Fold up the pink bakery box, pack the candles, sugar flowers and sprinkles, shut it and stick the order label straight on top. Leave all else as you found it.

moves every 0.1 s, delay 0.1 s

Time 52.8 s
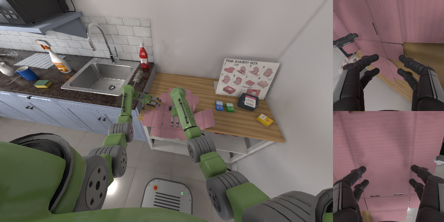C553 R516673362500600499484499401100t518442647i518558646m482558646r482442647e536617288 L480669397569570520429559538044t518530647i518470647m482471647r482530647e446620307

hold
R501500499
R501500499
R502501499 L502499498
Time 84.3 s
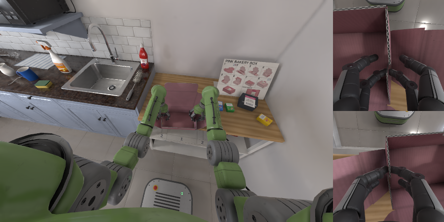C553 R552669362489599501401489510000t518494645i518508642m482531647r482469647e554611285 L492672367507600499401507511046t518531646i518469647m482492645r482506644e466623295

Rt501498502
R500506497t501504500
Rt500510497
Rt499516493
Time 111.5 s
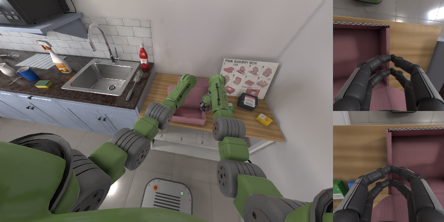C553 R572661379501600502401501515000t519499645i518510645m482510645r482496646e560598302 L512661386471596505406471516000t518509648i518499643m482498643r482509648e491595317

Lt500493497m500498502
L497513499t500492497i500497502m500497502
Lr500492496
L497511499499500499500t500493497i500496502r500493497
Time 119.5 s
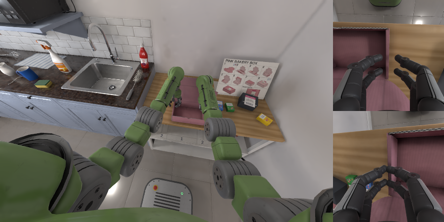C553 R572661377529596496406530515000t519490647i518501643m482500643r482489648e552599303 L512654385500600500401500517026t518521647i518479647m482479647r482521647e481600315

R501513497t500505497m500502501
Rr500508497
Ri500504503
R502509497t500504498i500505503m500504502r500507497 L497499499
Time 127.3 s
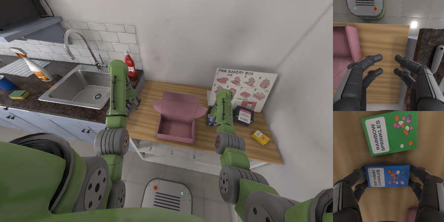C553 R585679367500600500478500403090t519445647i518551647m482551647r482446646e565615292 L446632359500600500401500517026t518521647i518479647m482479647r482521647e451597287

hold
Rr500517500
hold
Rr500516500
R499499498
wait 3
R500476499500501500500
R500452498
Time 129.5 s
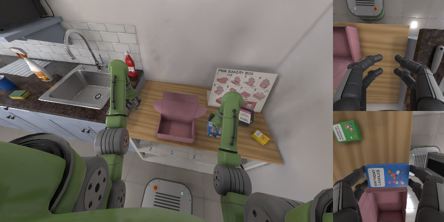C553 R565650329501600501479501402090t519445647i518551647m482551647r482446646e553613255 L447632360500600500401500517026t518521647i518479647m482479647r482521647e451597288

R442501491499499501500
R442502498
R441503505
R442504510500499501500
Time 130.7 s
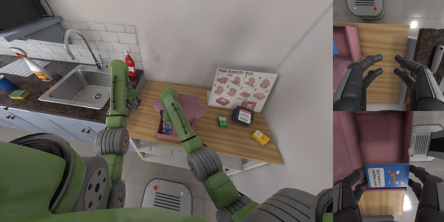C553 R500656343501600499483499401090t519445647i518551647m482551647r482446646e531607275 L447632360500600500401500517026t518521647i518479647m482479647r482521647e451597287

hold
hold
R501499499501500501500
hold
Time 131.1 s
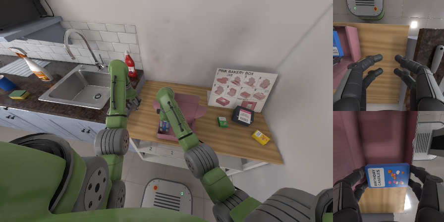C553 R498656344500600500483500401090t519445647i518551647m482551647r482446646e531608275 L447631360500600500401500517026t518521647i518479647m482479647r482521647e451597288

R502509504
R504526511500500501500
R505539513
R503545507
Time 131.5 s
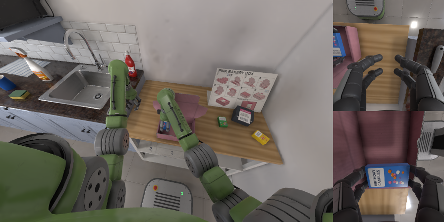C553 R499663347500600500483499402090t519445647i518551647m482551647r482446646e531611277 L447632360500600500401500517026t518521647i518479647m482479647r482521647e451597288

R501538501
R500524498
R500511499
R501508499
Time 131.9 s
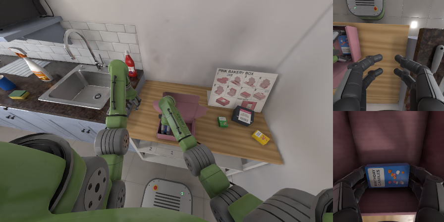C553 R499677348499600500483500401090t519445647i518551647m482551647r482446646e531616277 L447632359500600500401500517026t518521647i518479647m482479647r482521647e451597287

R501505499
hold
hold
hold
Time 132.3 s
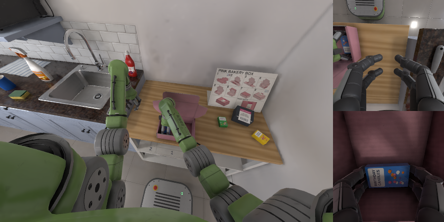C553 R500679348499600500483500401090t519445647i518551647m482551647r482446646e531617277 L447632360500600500401500517026t518521647i518479647m482479647r482521647e451597288

hold
R500499499500499500500t500504500i500491500m500491500r500512500
R500499499500499499500t500501500i500497500m500497500r500504500
Rt500499500i500501500m500501500r500499500
R501498499t500499500i500501500m500501500r500499500
Rt500498500i500502500m500502500r500498500
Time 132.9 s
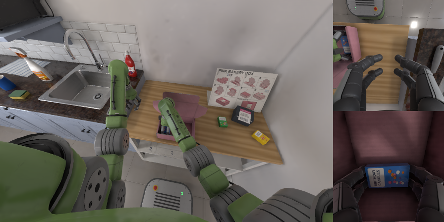C553 R499678348500600500484500401093t519444647i518552647m482553647r482444646e531617277 L447632360500600500401500517026t518521647i518479647m482479647r482521647e451597287

R501499499t500498500i500502500m500502500r500498500
Rt500495500i500507500m500506500r500495500
R501496499t500494500i500509500m500508500r500493500
R501476499i500508500m500507500r500495501
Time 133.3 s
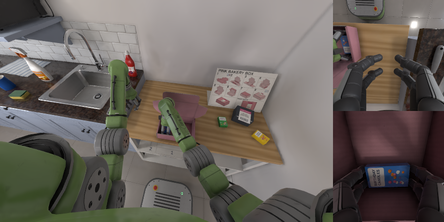C553 R500678348500600500484500401101t519440647i518557647m482557647r482441646e531616277 L447632360500600500401500517026t518521647i518479647m482479647r482521647e451597288

R501454498
R506446492m500502500r500499500
R514452483500501500500
R529466477499507500500t500501500
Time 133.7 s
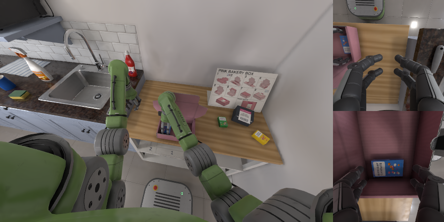C553 R501661346500600501484501401110t519436647i518563647m482562647r482437647e533610274 L447632359500600500401500517026t518521647i518479647m482479647r482521647e451597287

R542479474499515500500
R551488475499521500500
R554492478499524500500e523501475
R557495482499525499500e520504479
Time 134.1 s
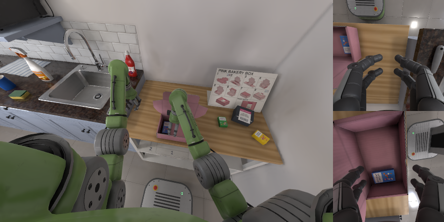C553 R518653336499600501462501408110t519437647i518563647m482563647r482437647e542609263 L447632360500600500401500517026t518521647i518479647m482479647r482521647e451597288

R558497486499525499500e518504483
R559499489499525499500e517504488
R560500492499525500500e515506493 Le500499501
R560501495500525499500e514504497
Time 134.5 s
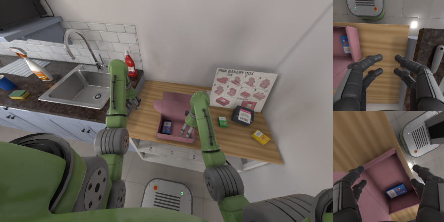C553 R542651331499600500432500427110t519437647i518563647m482563647r482437647e549611257 L447631360500600500401500517026t518521647i518479647m482479647r482521647e451596288

R560501497500525499500e514500500
R559502498500525499500e514499504
R559502499500525499500e515500508
R559502500500525499500e517500511 Le500499501
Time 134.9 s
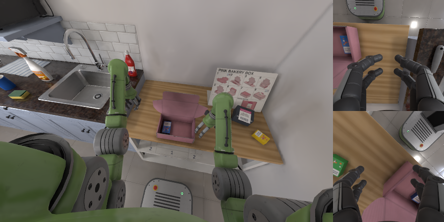C553 R566652331499600500410500456110t519437647i518563647m482563647r482437647e555611258 L446631360500600500401500517026t518521647i518479647m482479647r482521647e451596288

R559502501500525499500e518496512
R559503501500525499500e520494514
R559502501500524499500e522495515
R559502500500525499500e525496516
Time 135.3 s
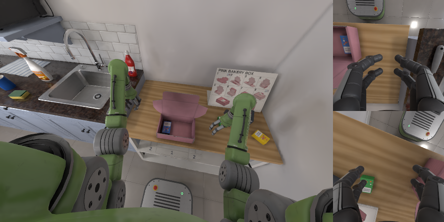C553 R591654331499600500400499490110t519437647i518563647m482563647r482437647e563609263 L447631360500600500401500517026t518521647i518479647m482479647r482521647e451596287

R559501501500525499500e527496516 Le500499501
R559501501501525499500
R559500500501525499500
R558500499500525499500
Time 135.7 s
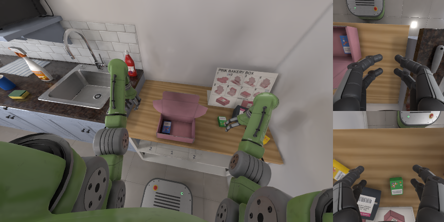C553 R618654332499600500405499530110t519437647i518563647m482563647r482437647e575606270 L446631360500600500401500517026t518521647i518479647m482479647r482521647e450595287

R557499499500524499500
R556499498501523498500
R553498498501522498500
R547498497500520499500
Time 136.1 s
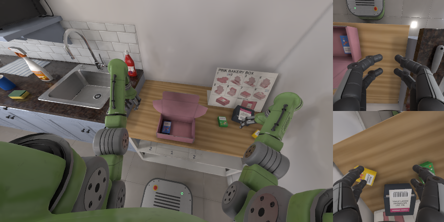C553 R639654331499600500418499557110t519437647i518563647m482563647r482437647e589600275 L446631360500600500401500517026t518521647i518479647m482479647r482521647e450595287

R542498497500518499500
R539498498501517498500
R536498498501516498500e525489508 Le500499502
R523497498500510499500e517494506
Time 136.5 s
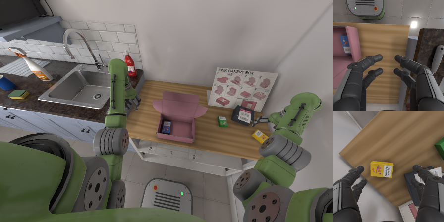C553 R657654331499600500435500576110t519437647i518563647m482563647r482437647e601593279 L446631360500600500401500517026t518521647i518479647m482479647r482521647e450595287

R508498499500504499500e506497503
Re500499501
hold
R498503500t500502500i500498500m500499500r500503500
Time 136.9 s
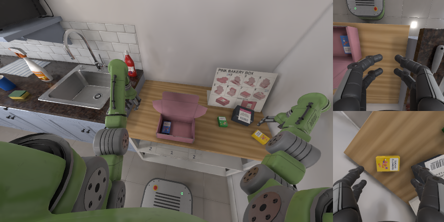C553 R661654330500600500440500580110t519437647i518563647m482563647r482437647e602593280 L446631359500600500401500517026t518521647i518479647m482479647r482521647e450596287

R500522499t500508500i500492500m500493500r500508500
R501542499501501500500t500511500i500488500m500489500r500512500
R500544498t500510500i500488500m500489500r500512500
R500536499i500488500m500489500r500512500
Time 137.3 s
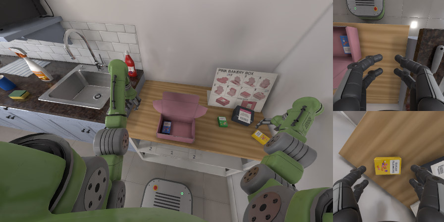C553 R661668330499600500441500581089t519447647i518552647m482553647r482448647e603598280 L446631360500600500401500517026t518521647i518479647m482479647r482521647e450595287

R499527499500500499500t500504500i500495500m500496500r500505500
R498521499t500504500i500495500m500496500r500505500
R497514499i500499500m500500499r500501500
Rt500498500i500493500m500494500r500507500
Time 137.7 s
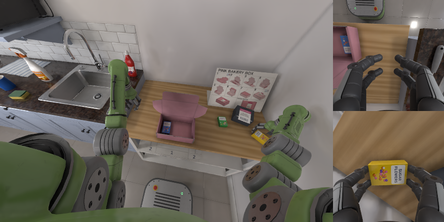C553 R661677330500600500441500581082t519450647i518548647m482549647r482451646e604600281 L446631360500600500401500517026t518521647i518479647m482479647r482521647e450596287

Rt500502500i500487500m500488500r500513500
R499500499t500505500i500484499m500485499r500517499
Rt500506500i500486499
Rm500488499
Rm500489500
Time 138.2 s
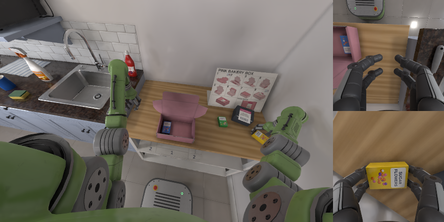C553 R661677330500600500441500581080t519450647i518546646m482546646r482451646e604601280 L446631360500600500401500517026t518521647i518479647m482479647r482521647e450595287

hold
R499496499
R499476499r500516500
R499454499
R494445499
R486451498500497501500r500517500
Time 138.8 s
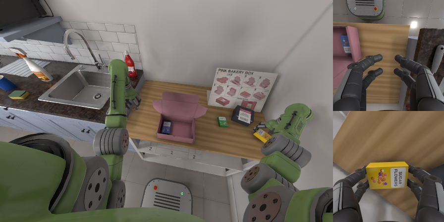C553 R661666330500600500441500581080t519450647i518546646m482546647r482451646e601597279 L446631359500600500401500517026t518521647i518479647m482479647r482521647e450595287

R471467497500487501500e482502494
R458483496500477500500e472516490 Le500504503
R448494496499472500500e465521488
R444497496499471501500
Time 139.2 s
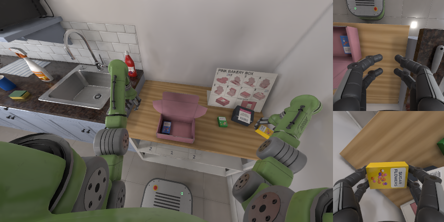C553 R648655330501600501425500566080t519450647i518546646m482547647r482451647e590602275 L446631360500600500401500517026t518521647i518479647m482479647r482521647e450597288

R443499496499471501500
R443500496500470501500
R443500497500470501500
R443500497500471501500
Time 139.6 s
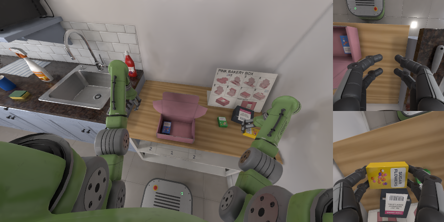C553 R625656328501600501405500530080t519450647i518546646m482547647r482451647e576609268 L446632360500600500401500517026t518521647i518479647m482479647r482521647e450597288

R443499498499471501500
R443499498499471501500r500516499
R443499498500470501500
R443500498500470501500
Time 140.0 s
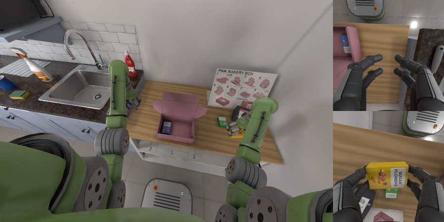C553 R602656328501600500401501489080t519450647i518546646m482547647r482451647e564613261 L446632360500600500401500517026t518521647i518479647m482479647r482521647e450597288

R443499499500470501500
R443499500499471501500e482506491
R443499501499471501500
R444499502500471501500
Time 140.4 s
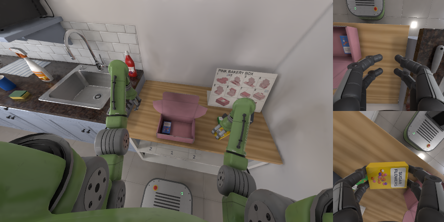C553 R579655328500600500414500449080t519450647i518546646m482547647r482451647e556615257 L447631360500600500401500517026t518521647i518479647m482479647r482521647e451597288

R444498503500470501500
R445498504500471500500e487497500
R447498507500472501500
R451499508500474501500
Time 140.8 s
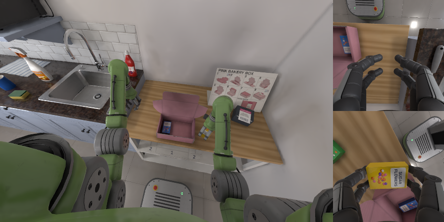C553 R556655329501600500442500418080t519450647i518546646m482547647r482451647e551615256 L447632360500600500401500517026t518521647i518479647m482479647r482521647e451597288

R459500511500477501500e490498513
R466500512500480501500e491497514
R471500513500482501500e492497515
R474500512501484501500e492499514
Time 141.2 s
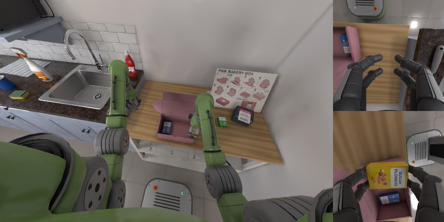C553 R539656334500600499471499404080t519450647i518546646m482547647r482451647e547614261 L447632360500600500401500517026t518521647i518479647m482479647r482521647e451597288

R483500507501490500500
hold
hold
R501499499500500501500
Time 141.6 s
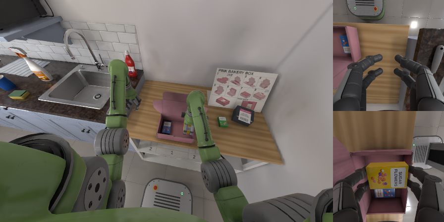C553 R533655337501600500483500401080t519450647i518546646m482547647r482451647e545613263 L447631360500600500401500517026t518521647i518479647m482479647r482521647e451597287

R501499499
hold
hold
hold
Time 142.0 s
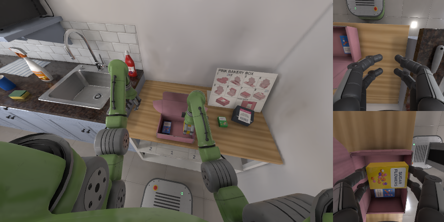C553 R533655337500600500483500401080t519450647i518546646m482547647r482451647e545613264 L447631360500600500401500517026t518521647i518479647m482479647r482521647e451597288

R502515508
R503531516
R502542514
R501542506
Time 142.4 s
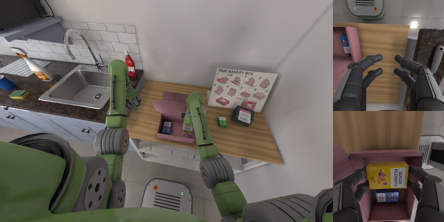C553 R534669342500600499483499401080t519450647i518546646m482547647r482451647e545618267 L447631360500600500401500517026t518521647i518479647m482479647r482521647e451597288

R500531500
R500516498
R500508498
R501506498t500506500
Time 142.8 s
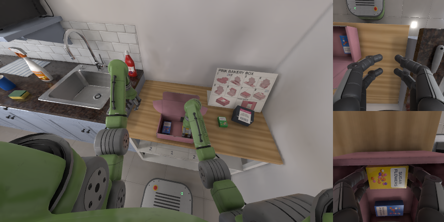C553 R534676342500600500483500401080t519450647i518546646m482547647r482451647e545623267 L447631360500600500401500517026t518521647i518479647m482479647r482521647e451597288

R501503500
hold
R500500499
hold
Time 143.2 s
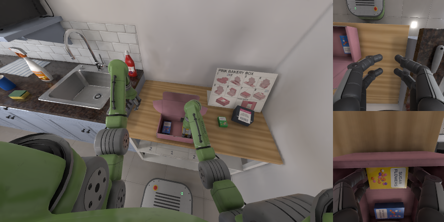C553 R534677342500600500483500401080t519450647i518546646m482547647r482451646e545623266 L447631360500600500401500517026t518521647i518479647m482479647r482521647e451597288

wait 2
R500499499t500503500i500494500m500494500r500508500
Rt501500500i500500501m500500501r500500501
Rt500499500i500501500m500501500r500499500
Rt500498500i500501500m500501500r500499500
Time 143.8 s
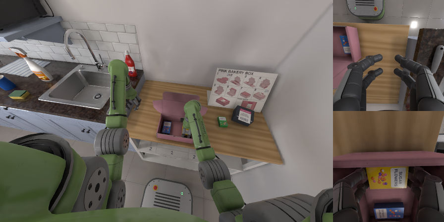C553 R534677342500600500483500401084t519448647i518548647m482549647r482449647e545623266 L447631360500600500401500517026t518521647i518479647m482479647r482521647e451597288

R501499499t500498500i500501500m500502500r500498500
Rt500497500i500502500m500503500r500498500
Rt500493500i500510500m500509500r500492500
R500495499t499494500r500493500
R500475499t499497500r500495500
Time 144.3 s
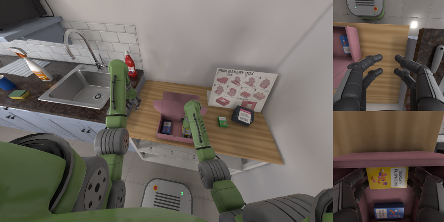C553 R534676342500600500483500401097t519442647i518555647m482555647r482443647e545623266 L447631360500600500401500517026t518521647i518479647m482479647r482521647e451597288

R501455498r500499500
R503451495
R506461491
R509473487
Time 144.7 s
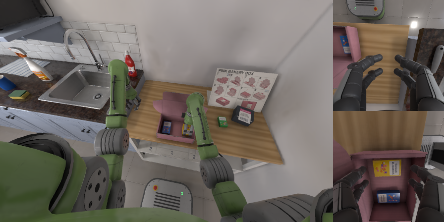C553 R535659341500600500483500401100t518442647i518558647m482557647r482442647e546615266 L447631360500600500401500517026t518521647i518479647m482479647r482521647e451597288

R511483484
R508492488
hold
R501499499
